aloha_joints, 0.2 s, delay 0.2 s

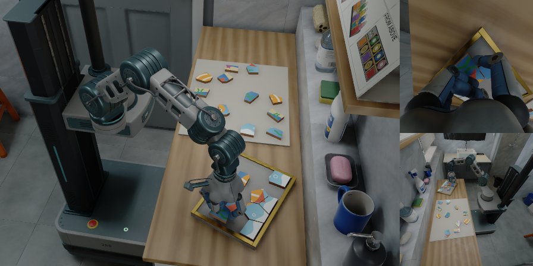R joints 78 -48 39 79 0 61 -96, 501 -389 58, 0 0 -100, 39 92 0, 0, tips 0 22 127, 31 0 159, 0 -18 94, -31 0 159. Torso joints 512. Base. Camera 537 -1071 1047, -11 70 -71, 99 17 2
[1.353, -0.840, 0.687, 1.381, -0.006, 1.071, -1.683, 0.00, 0.000, 0.022, 0.127, 0.031, 0.000, 0.159, 0.000, -0.018, 0.094, -0.031, 0.000, 0.159, 0.512, 0.000, 0.000, 0.000]

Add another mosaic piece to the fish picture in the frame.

[1.354, -0.843, 0.705, 1.393, -0.006, 1.041, -1.682, 0.00, 0.000, 0.028, 0.121, 0.018, 0.000, 0.154, 0.000, -0.023, 0.093, -0.018, 0.000, 0.154, 0.512, 0.000, 0.000, 0.000]
